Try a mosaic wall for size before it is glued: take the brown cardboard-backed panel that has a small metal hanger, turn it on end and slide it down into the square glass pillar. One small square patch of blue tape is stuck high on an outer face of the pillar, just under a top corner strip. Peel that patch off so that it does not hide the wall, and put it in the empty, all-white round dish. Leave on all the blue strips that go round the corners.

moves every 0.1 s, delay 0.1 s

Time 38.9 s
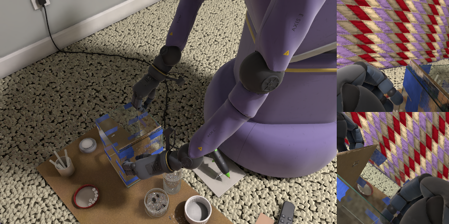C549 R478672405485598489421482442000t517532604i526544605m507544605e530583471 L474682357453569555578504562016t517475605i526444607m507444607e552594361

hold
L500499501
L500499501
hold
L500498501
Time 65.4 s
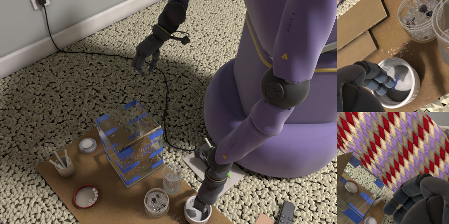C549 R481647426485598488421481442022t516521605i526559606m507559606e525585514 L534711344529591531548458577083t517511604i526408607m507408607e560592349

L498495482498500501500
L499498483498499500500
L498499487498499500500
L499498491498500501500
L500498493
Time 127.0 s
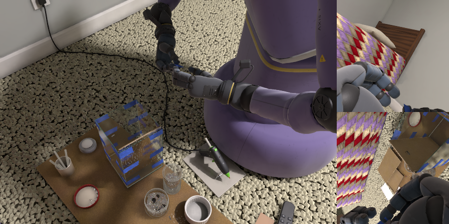C549 R504623405551482416465585461000t517534606i526546607m507546607e527587512 L512622395446521582584525548040t517487606i526432606m507432606e570573319

hold
L498499504t500497500i500502500m500501500
L496500508t500495500i500503500m500502500
L495500508t500498500i500501500m500501500
L496500507t500495499i500504499m500502499
Lt500499500i500501500m500501500
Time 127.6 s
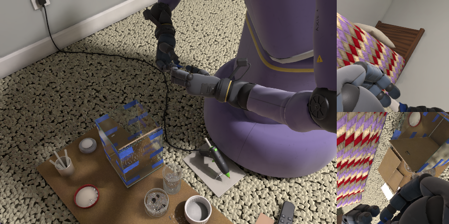C549 R504623405551482416465585461000t517534606i526546607m507546607e527587512 L510623397446521582584525548035t517484606i526433606m507433606e569574320

L500499502t500496500i500503500m500502500
Lt500499500i500501500m500500501
Lt500502500i500501500m500501500
Rt501507498 Lt500501500
L500499500t500497500i500502500m500501500
L500499501t500497500i500504500m500504500
L500499501i500502500m500501500
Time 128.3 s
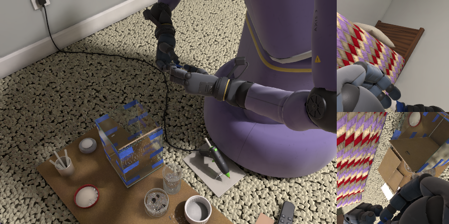C549 R504623405551483416465585461000t517534606i526546607m507547607e527587512 L509623398446521582584525548031t517482606i526436606m507436606e569575321

Li500503500m500503500
Lt500497500m500501500
Lt500501500i500499500m500499500
Lt500497500i500502500m500501500
hold
Lt500497500
Lt500497500i500503500m500501500
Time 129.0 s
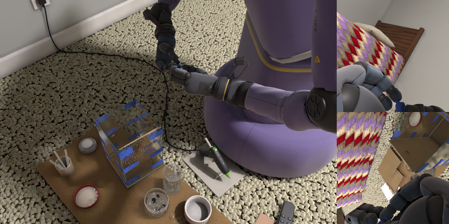C549 R504623405551482416465585461000t517534606i526547607m507547607e527587512 L509623398446521582584525548023t517478606i526440606m507440606e569575321

Lt500497499m500502500
hold
Lt500496499i500503499
hold
hold
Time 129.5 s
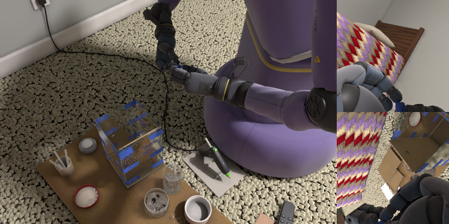C549 R504623405551483416465585461000t517534606i526547607m507547607e527587512 L509623398446521582584525548022t517478605i526441607m507441607e569575321

hold
hold
Rt501503499i500497499m500499499
Rt500500499i500501500m500501500
Rt500498500i500502500m500502500
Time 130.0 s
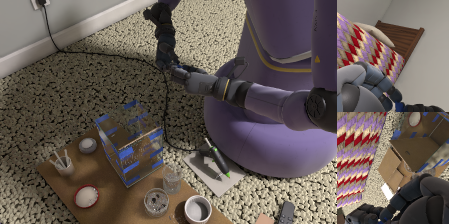C549 R504623405551482416465585461000t517534606i526547607m507547607e527587512 L509623398446521582584525548021t517477605i526441606m507441606e569575321

Rt500496500i500504500m500504500
Rt500492500i500508500m500508500
Rt500492500m500509500 Lm500501500
Rt500495500i500504500
Ri500502500m500505499 Li500502500
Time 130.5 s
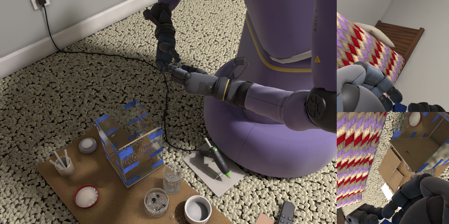C549 R504623405551482416465585461013t517526606i526554607m507554607e527587512 L509623398446521582584525548017t517474605i526442606m507442606e569575321

hold
hold
hold
Lt500501500
Ri500498500m500501500
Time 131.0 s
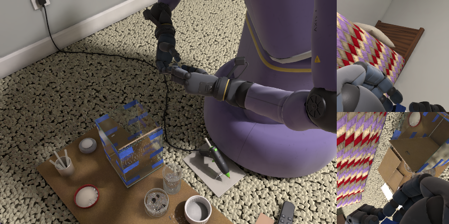C549 R504623405551483416465585461016t517525606i526557606m507557606e527587512 L509623398446521582584525548016t517474605i526443606m507443606e569575321

Lt500502500i500501500
Li500500501
Rm500501500 Li500499500
Rm500500501 Lt500503501i500498500m500498500
Ri500498500m500499500 Lt500505501i500496500m500496500
Ri500497500 Li500496500m500496500
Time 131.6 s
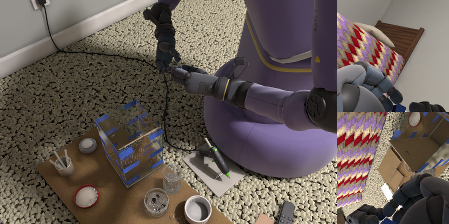C549 R504623405551483416465585461016t517525606i526556606m507556606e527587512 L509623398446521582584525548018t517476605i526443606m507443606e569575321

Lt500504500m500496500
Ri500499500
Lm500499500
hold
L500499500499499501500t500504500i500496500m500496500
